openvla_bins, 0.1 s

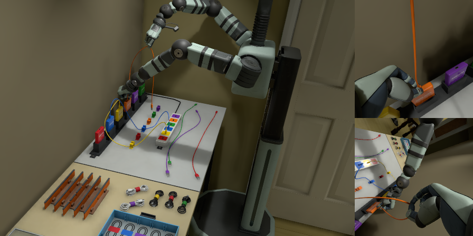R -143 -352 1836, -42 76 50, -26 42 -87, 0, tips 14 33 91, 16 44 92, 5 38 53, -8 36 47. L -265 -107 1936, 9 58 81, 97 12 -19, 0, tips 14 -31 104, 14 -43 106, 6 -38 53, -8 -36 47. Base. Camera 945, 10 -88 -46

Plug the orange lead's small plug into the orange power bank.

128 128 128 128 128 128 0 128 128 128 128 128 128 128 128 128 128 128 128 127 125 127 128 128 128 0 128 128 128 128 128 128 128 128 128 128 128 128 128 128 128
